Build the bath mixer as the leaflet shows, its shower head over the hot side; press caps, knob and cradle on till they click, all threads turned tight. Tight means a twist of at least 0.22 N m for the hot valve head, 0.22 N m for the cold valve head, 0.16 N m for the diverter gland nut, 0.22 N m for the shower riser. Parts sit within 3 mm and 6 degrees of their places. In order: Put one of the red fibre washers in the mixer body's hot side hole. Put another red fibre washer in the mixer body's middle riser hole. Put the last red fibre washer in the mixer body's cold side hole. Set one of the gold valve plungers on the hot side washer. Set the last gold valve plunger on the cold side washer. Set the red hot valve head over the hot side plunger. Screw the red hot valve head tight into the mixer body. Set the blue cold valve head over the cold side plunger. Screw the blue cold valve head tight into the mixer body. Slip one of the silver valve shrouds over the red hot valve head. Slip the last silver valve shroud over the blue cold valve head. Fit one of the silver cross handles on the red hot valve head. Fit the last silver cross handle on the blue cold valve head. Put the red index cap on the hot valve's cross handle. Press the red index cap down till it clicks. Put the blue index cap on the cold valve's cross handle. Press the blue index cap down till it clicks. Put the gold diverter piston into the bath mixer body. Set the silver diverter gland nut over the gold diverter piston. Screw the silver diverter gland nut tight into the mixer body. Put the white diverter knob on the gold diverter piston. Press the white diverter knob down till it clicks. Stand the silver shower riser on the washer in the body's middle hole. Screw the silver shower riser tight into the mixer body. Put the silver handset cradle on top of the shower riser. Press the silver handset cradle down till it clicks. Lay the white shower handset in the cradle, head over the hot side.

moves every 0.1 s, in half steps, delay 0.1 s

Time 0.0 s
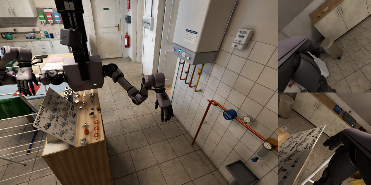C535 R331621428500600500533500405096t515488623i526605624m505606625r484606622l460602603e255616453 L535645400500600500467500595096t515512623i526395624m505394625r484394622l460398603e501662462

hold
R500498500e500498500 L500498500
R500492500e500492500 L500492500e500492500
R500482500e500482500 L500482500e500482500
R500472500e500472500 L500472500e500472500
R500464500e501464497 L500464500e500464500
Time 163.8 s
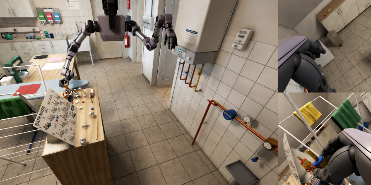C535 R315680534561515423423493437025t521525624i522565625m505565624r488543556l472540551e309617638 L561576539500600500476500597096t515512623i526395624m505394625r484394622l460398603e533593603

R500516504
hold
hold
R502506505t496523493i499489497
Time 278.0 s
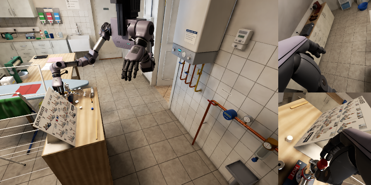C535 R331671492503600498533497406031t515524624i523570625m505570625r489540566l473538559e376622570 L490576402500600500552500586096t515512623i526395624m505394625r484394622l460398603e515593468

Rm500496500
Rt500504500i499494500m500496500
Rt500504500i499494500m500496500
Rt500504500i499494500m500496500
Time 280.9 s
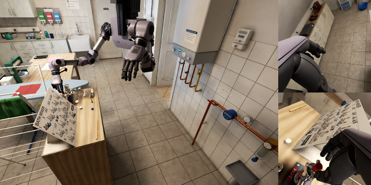C535 R331665492503600498533497406033t515523624i523571626m505570626r489540564l473538558e376622571 L490576402500600500552500586096t515512623i526395624m505394625r484394622l460398603e515593468

hold
hold
hold
B497502505
B488508518
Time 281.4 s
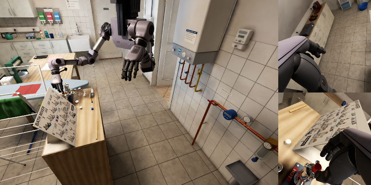C535 R331664492503600498533497406033t515523624i523571625m505570626r489540566l473538559e376622571 L490576402500600500551500586096t515512623i526395624m505394625r484394622l460398603e516593469

B476517536
B464524552
B458528562
B457528563
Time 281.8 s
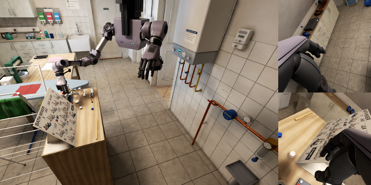C535 R349664483504600498541497409033t515523624i523571625m505570626r489540566l473538559e387622566 L516576409500600500544500590096t515512623i526395624m505394625r484394622l460398603e535593477

B462525555
B471519541
B485510522
hold
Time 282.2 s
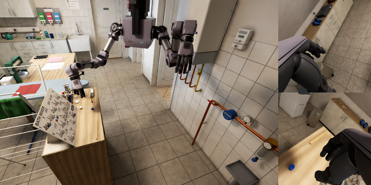C535 R385665474504600499555497417033t515523624i523571625m505570626r489540566l473538559e408622561 L561576427500600500529500596096t515512623i526395624m505394625r484394622l460398603e568593497

hold
hold
hold
hold
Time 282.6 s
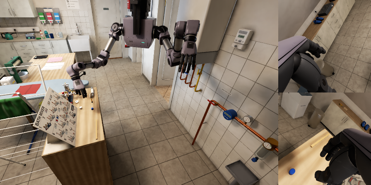C535 R386664473504600499556497417033t515523624i523571625m505570626r489540566l473538559e409622561 L563576428500600500527500596096t515512623i526395624m505394625r484394622l460398603e570593498

R500504500
R508520504500502500500
R516542508500504502500
R524568512502506502500
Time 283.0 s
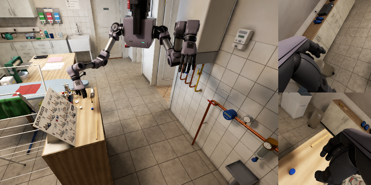C535 R387667473504600499555497417033t515523624i523571625m505570626r489540566l473538559e410624562 L563576428500600500527500596096t515512623i526395624m505394625r484394622l460398603e570593498

R528584514502508504500
R532590514500508504500
R530586514500508504500
R522570512500506504500
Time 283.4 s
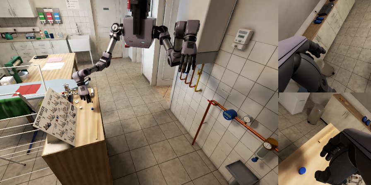C535 R393684476501600500551499414033t515523624i523571625m505570626r489540566l473538559e417629565 L563576428500600500527500596096t515512623i526395624m505394625r484394622l460398603e570593498

R516548508500504502500
R508524504
R504508500
hold
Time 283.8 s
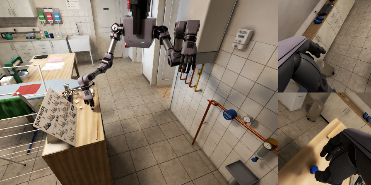C535 R396693477500600500549500413033t515523624i523571625m505570626r489540566l473538559e420630566 L563576428500600500527500596096t515512623i526395624m505394625r484394622l460398603e570593498

hold
R498516500
R496532500
R498540500
